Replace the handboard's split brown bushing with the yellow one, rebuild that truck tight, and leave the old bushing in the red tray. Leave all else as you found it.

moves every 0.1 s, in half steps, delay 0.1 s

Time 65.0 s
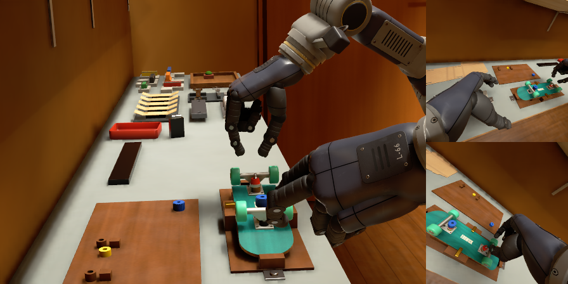C515 R514565464491600500401491495009t515530624i515564625m506544574r490540566l479539560e600552509 L529558384498570571600500503091t515506624i524400625m506399625r490460566l479461559e615569368

hold
hold
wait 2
R503512500
R504524499500502500500
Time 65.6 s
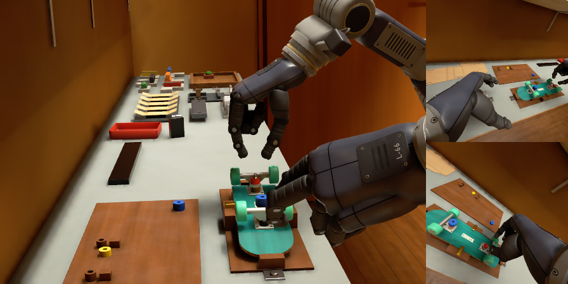C515 R515566464491600499400491497009t515530624i515564625m506544574r490540566l479539560e601553508 L529558384498570571600500503091t515506624i524400625m506399625r490460566l479461559e615569368

R503528497
R502524499501502502500
R502522499
R503520500
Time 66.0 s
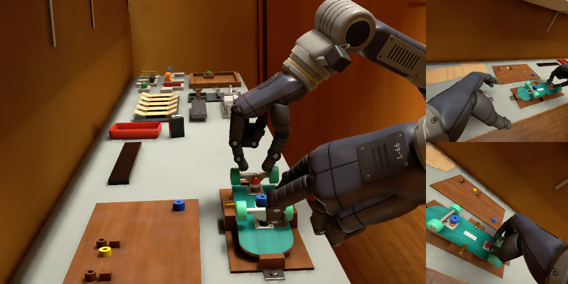C515 R515571464491600500400491498009t515530624i515564625m506544574r490540566l479539560e604556506 L529558384498570571600500503091t515506624i524400625m506399625r490460566l479461559e615569368

R503516500
R502512499
R502508499
hold
